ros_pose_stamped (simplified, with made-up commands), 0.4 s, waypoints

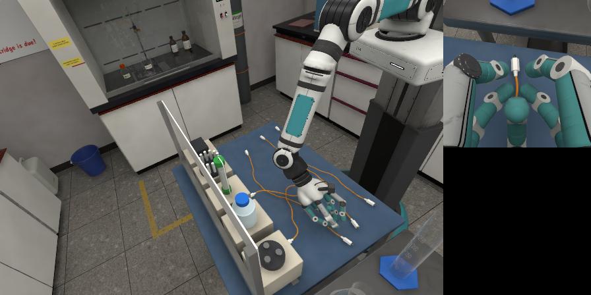R 491 394 69, -34 67 -66, 74 -25 -63, 24, tips 0 -28 146, 27 -9 147, 7 9 146, 12 -17 93, -11 -3 147. Base. Camera 799 718 775, -4 -75 -66, -96 20 -18
pose: {position: {x: 0.4908, y: 0.3942, z: 0.0693}, orientation: {x: -0.789, y: -0.456, z: -0.020, w: 0.411}}
gripper: {position: 0.0245}
thumb: {thumb_x: 0.0000, thumb_y: -0.0284, thumb_z: 0.1464}
index: {index_x: 0.0273, index_y: -0.0086, index_z: 0.1469}
middle: {middle_x: 0.0065, middle_y: 0.0094, middle_z: 0.1464}
ring: {ring_x: 0.0121, ring_y: -0.0169, ring_z: 0.0931}
little: {little_x: -0.0114, little_y: -0.0035, little_z: 0.1470}
base: {forward: 0.0000, left: 0.0000, turn_left: 0.000}

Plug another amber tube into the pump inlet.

pose: {position: {x: 0.4843, y: 0.4017, z: 0.0393}, orientation: {x: -0.761, y: -0.472, z: -0.035, w: 0.444}}
gripper: {position: 0.0240}
thumb: {thumb_x: 0.0000, thumb_y: -0.0280, thumb_z: 0.1463}
index: {index_x: 0.0271, index_y: -0.0088, index_z: 0.1460}
middle: {middle_x: 0.0062, middle_y: 0.0090, middle_z: 0.1463}
ring: {ring_x: 0.0117, ring_y: -0.0167, ring_z: 0.0934}
little: {little_x: -0.0112, little_y: -0.0035, little_z: 0.1470}
base: {forward: -0.0002, left: 0.0009, turn_left: 0.000}
